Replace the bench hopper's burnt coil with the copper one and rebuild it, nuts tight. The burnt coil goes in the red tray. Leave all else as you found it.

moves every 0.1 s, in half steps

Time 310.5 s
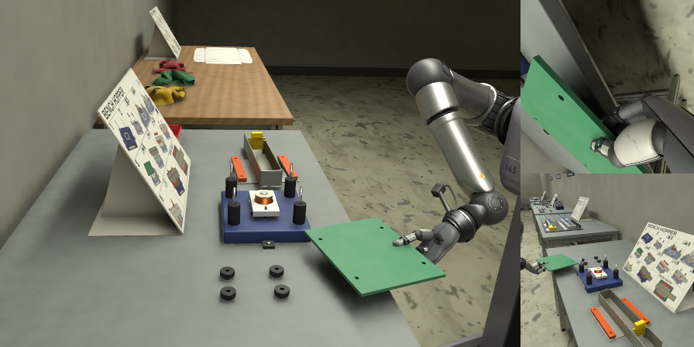C523 R566616455408480466482598492000t513534603i520546605m505547604r492534549e591551519

R500414500r500501498e508452531
R497416503e506456536
R491418509
R478428524499502503500
R463444542499506503500r500501499
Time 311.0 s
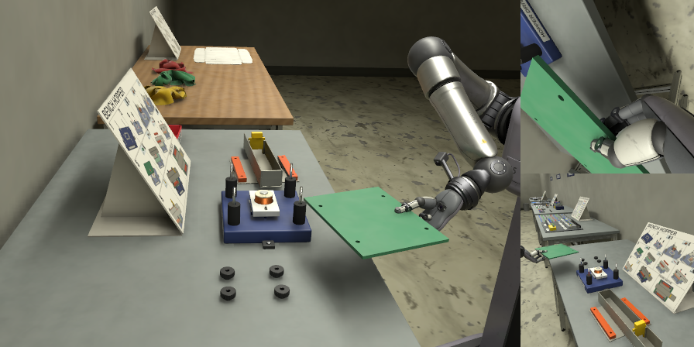C523 R565601456408480466482598492000t513534603i520546605m505547604r492535547e592541527

R447462557499510503500e488480559
R435480566499512503500e482492561
R430488569499512503500e482498561
R431496571499512503500e484500560
R431496571499512503500e486502559
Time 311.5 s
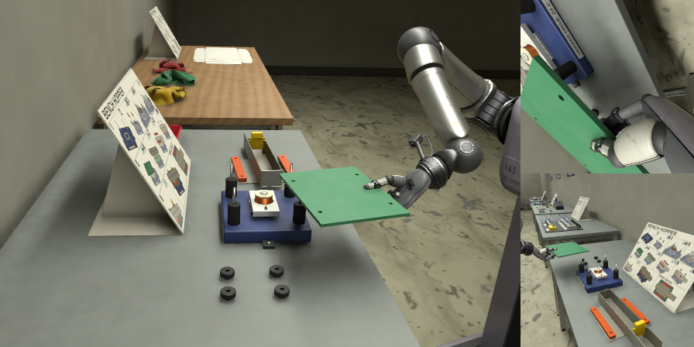C523 R553596468406480473481598493000t513534603i520546605m505547604r492536547e589539540

R432496573499514503500e488504559
R432496573499514504500e490504558
R432496573499512504500e491506556
R431496571501512504500e493506555
R431496571501512502500e492508553
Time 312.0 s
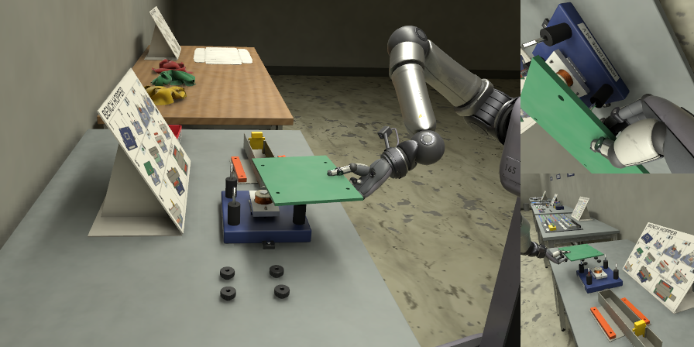C523 R536596486404479482480598494000t513534603i520546605m505547604r492536547e587540552

R431496571501512502500
R431496571499512503500
R439500564499510503500
R452506552499508503500
R471510533501506502500
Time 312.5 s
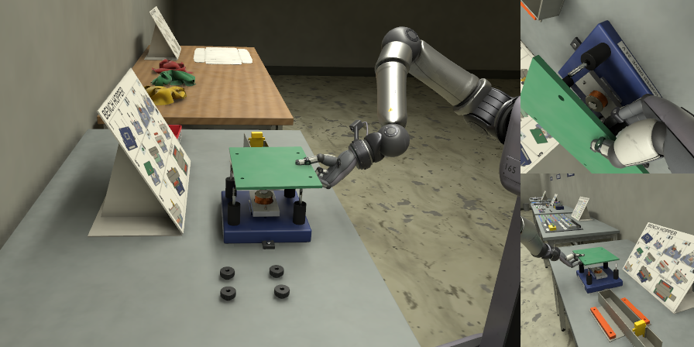C523 R522596500403480490480598496000t513534603i520546605m505547604r492536547e586541562

R486506515
hold
hold
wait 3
R504494501
hold
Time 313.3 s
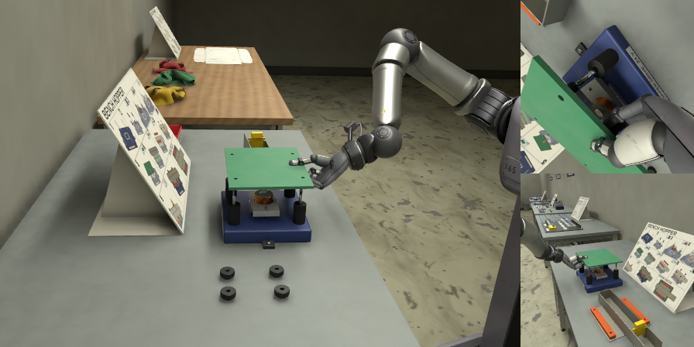C523 R520598502402480491480598497000t513534603i520546605m505547604r492536547e586542562

hold
R504494499
hold
hold
Rt508540469i494475486m498477485r500496503
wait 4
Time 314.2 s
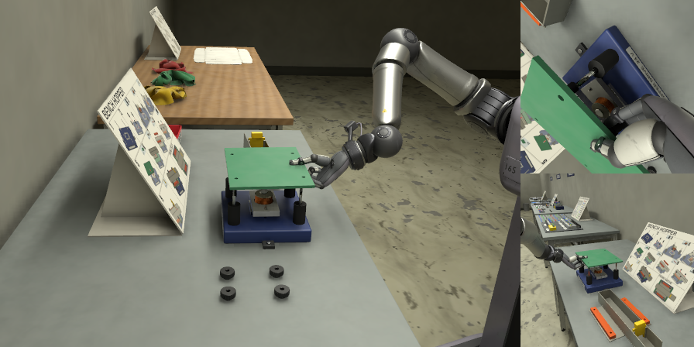C523 R520598502402480491480598497000t513534603i520546606m505547604r492532550e586542562

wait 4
R504498499499500503500e497508503
R501502497497502503500
R501506497495504504500
R501508496495504504500
R501508496495502504500
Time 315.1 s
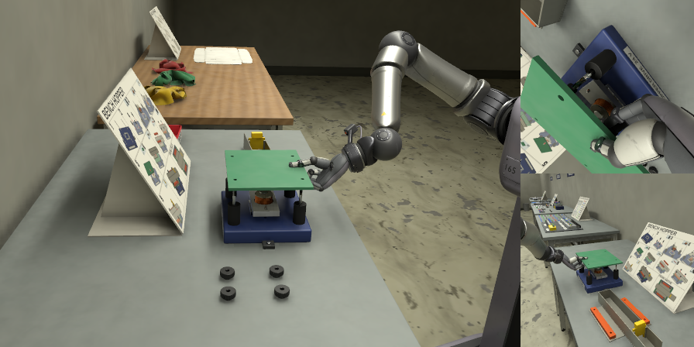C523 R520599502402479493480598495000t513534603i520546606m505547604r492532550e585544562

R501508497
R502508499
R504508499
R504508499
R504508499
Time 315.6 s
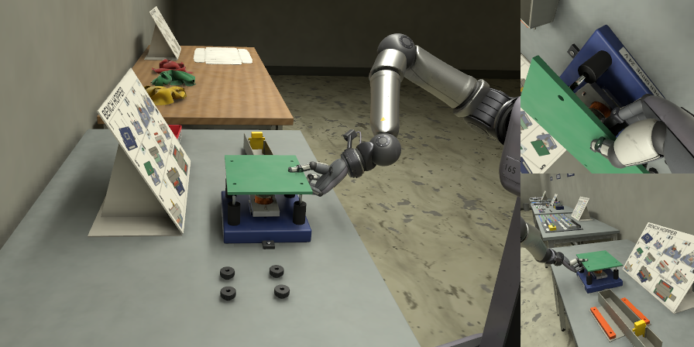C523 R519602502402479494479598493000t513534603i520546606m505547604r492532550e584545561

R504508499
R502508499
R502510499
R504510499
R504510499
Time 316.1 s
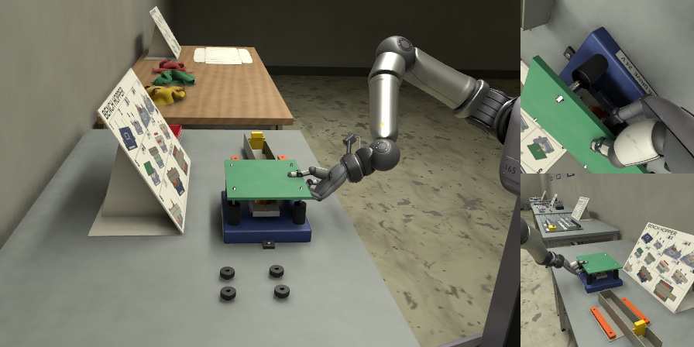C523 R519605502402479494479598493000t513534603i520546606m505547604r492532550e583547560

R504508499
R502508499
R502508499
R504508499500500500500
R504508499501500497500
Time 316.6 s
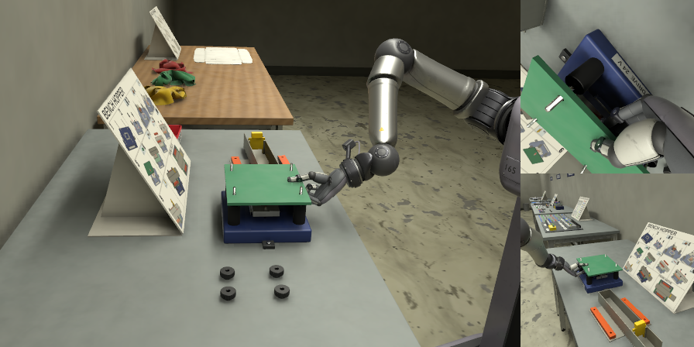C523 R519608502402479494479598494000t513534603i520546606m505547604r492532550e582548559

R504508499500500494500
R504506499501500491500e498504507
R504506499501500489500
R504506499501500489500
R504504499
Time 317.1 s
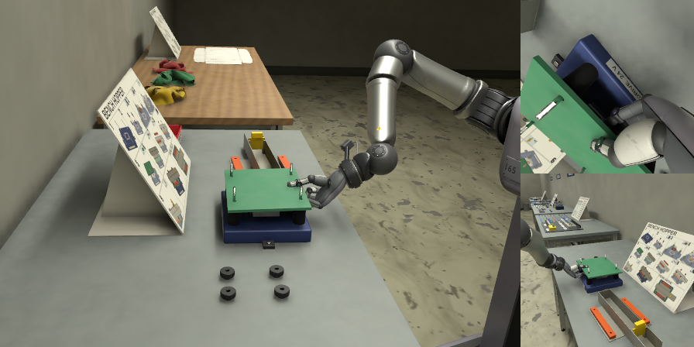C523 R520610502401487494487599494000t513534603i520546606m505547604r492532550e582548560

R504502499501500496500
hold
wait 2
R502500499500500500500t507537474i494477488m498479487
Rt503519491i498489496m499490495
Rt500499500i500501500m500501500
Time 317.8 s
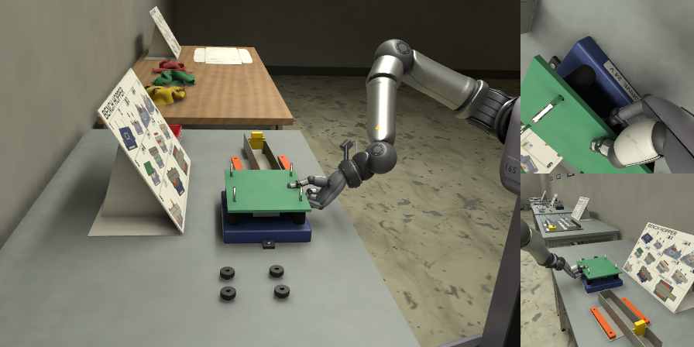C523 R520611502401489494489599494001t513533604i521545606m505546605r492532550e582548560

R502498499t500499500i499502500m500502500
Rt500498500i500503500m500503500
Rt500498500i500504500m500504500
Rt500491500i500510499m500510500r500501502
Ri499509499m500508500r500501504
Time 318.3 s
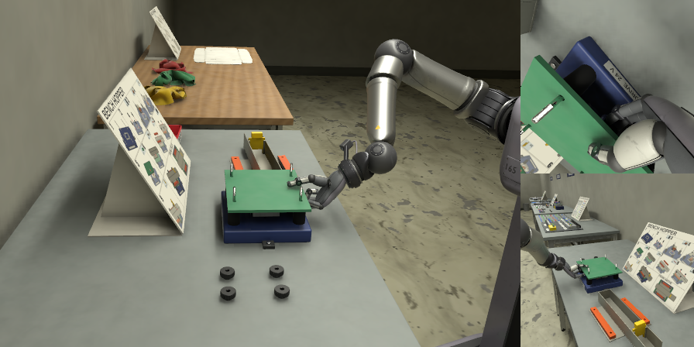C523 R520611502401489494489599494014t512526604i520553605m505554605r492532550e582548560

Ri499506499m500504500
Ri500502500m500503501r500501504
R502502499r500501503
R513502500r500501504
R530500503t500500501m501503501r500501503
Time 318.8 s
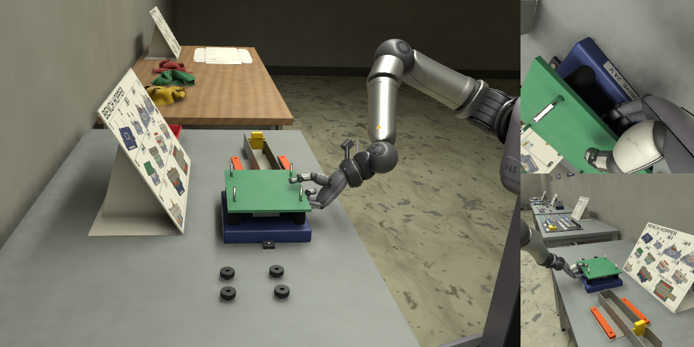C523 R521611502401489494489599494021t512522604i520557605m505555605r492533556e582548560

R546500504
R556500504m501504500r500500499
R558500504m500502500r500500499
R558498504m499499500e506490504
R558492504e506492506
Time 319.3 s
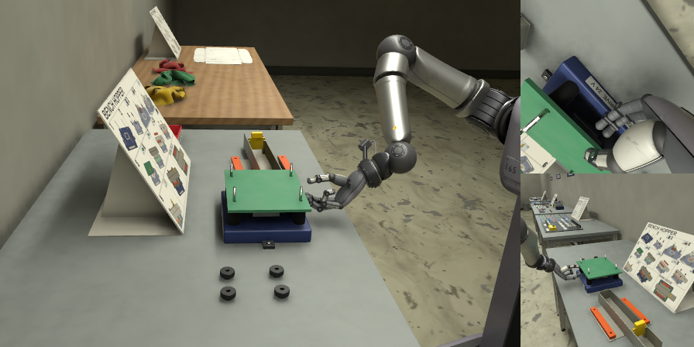C523 R532611503401489494489599494023t512522605i520557605m505558606r492534556e584546561

R556484504e508488510
R552462504e515476514
R547438503e526462521
R540426501e531458523
R532426500e531462523
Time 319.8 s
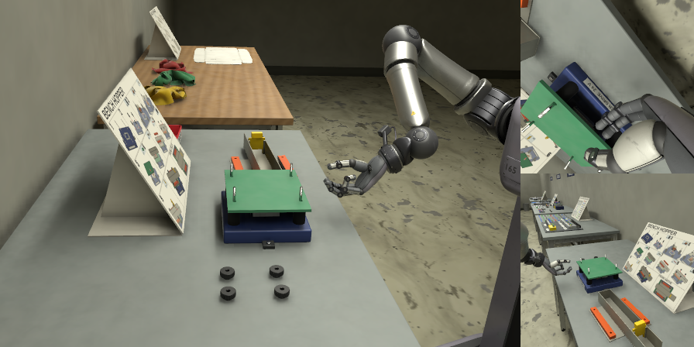C523 R542601504401489494489599494022t512522605i520557605m505557606r492534556e587540564

R522446501e523474518
hold
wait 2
R501498497
hold
hold
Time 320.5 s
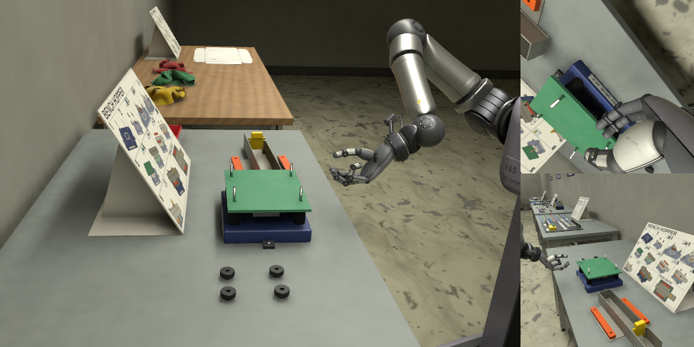C523 R543596504401489494489599494022t512522605i520557605m505557606r492534556e590537567

R499498504495506497500
R494496515485516494500e503498509
R489492529470530491500e508494518
R485488545451544487500e516490528
R483484558434560484500e521488539
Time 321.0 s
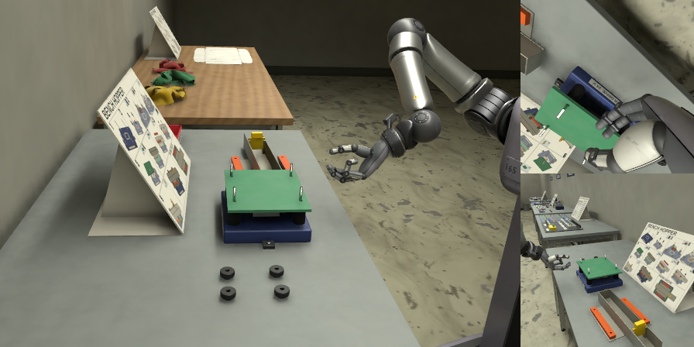C523 R542595509401494509492598481022t512522605i520557605m505557606r492534556e591536569

R487482568415574480500e527488550
R489482569402588478500e531490555
R497480566389598478500e537492559
R504478556382606476500e537496561
R510476543376610476500e540498563
